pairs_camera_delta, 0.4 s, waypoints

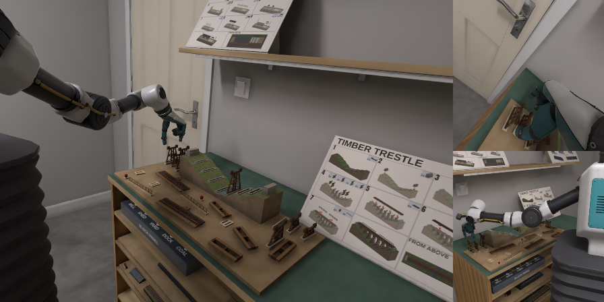R -229 -46 1145, -9 94 32, 66 -18 73, 46, tips 15 5 124, 15 88 125, 6 44 74, -10 40 66, -22 39 60. Base. Camera 462, 9 -94 -32

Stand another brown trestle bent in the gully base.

position x=-3 y=+23 z=+7 grip=-3 thumb thumb_x=+0 thumb_y=+1 thumb_z=+0 index index_x=+0 index_y=-2 index_z=+0 middle middle_x=+0 middle_y=+0 middle_z=+1 ring ring_x=+0 ring_y=+0 ring_z=+0 little little_x=+0 little_y=+0 little_z=+0 | base forward=+0 left=+0 turn_left=+0.0
